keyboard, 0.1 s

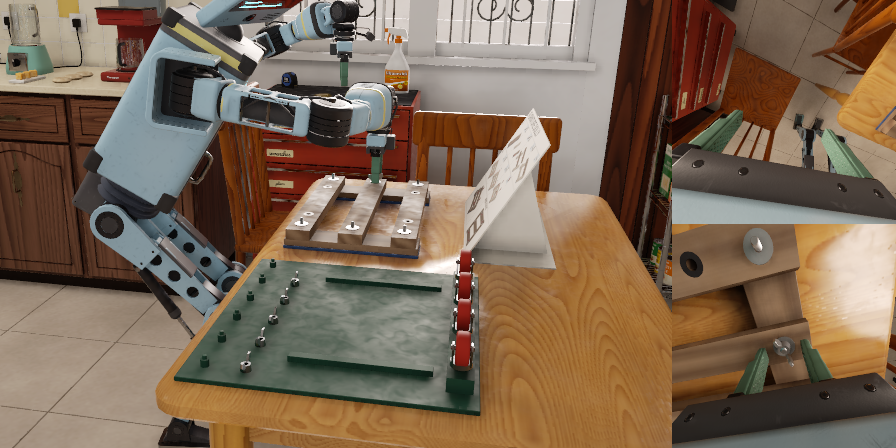R 118 514 1862, 0 100 0, 18 0 98, 46. L 30 319 2304, 1 100 0, 2 0 -100, 110. Base. Camera 1338, 1 33 94, 100 -2 0

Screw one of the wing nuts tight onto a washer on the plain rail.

-
